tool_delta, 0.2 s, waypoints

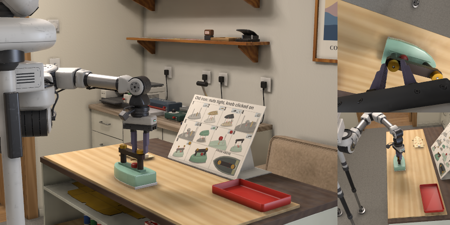R -101 440 1782, 0 100 0, -92 0 39, 32. Base. Camera 580, 0 17 99, 100 0 0

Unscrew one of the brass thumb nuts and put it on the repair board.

R500500500500500559500 B500500500
